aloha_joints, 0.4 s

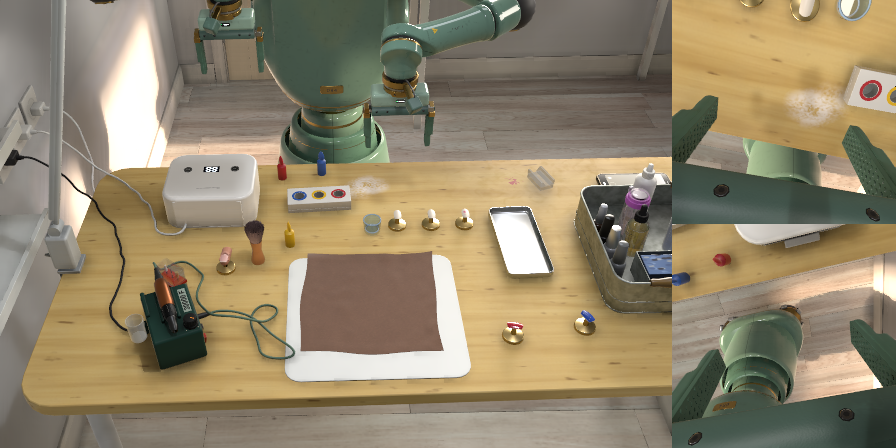R joints 124 54 -85 127 -111 123 -147, 404 -211 993, 0 0 -100, 0 -100 0, 110. L joints 111 30 -93 92 130 -109 97, 557 131 898, 0 0 -100, 0 -100 0, 110. Torso joints 200. Base. Camera 1801 -6 1753, -76 0 -66, 2 100 -2
[1.940, 0.521, -1.631, 1.604, 2.275, -1.899, 1.691, 1.00, 2.167, 0.945, -1.492, 2.224, -1.937, 2.140, -2.567, 1.00, 0.200, 0.000, 0.000, 0.000]

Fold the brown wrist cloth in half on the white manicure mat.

[1.942, 0.521, -1.631, 1.605, 2.276, -1.899, 1.692, 1.00, 2.168, 0.946, -1.491, 2.224, -1.937, 2.141, -2.567, 1.00, 0.199, 0.015, 0.005, -0.003]
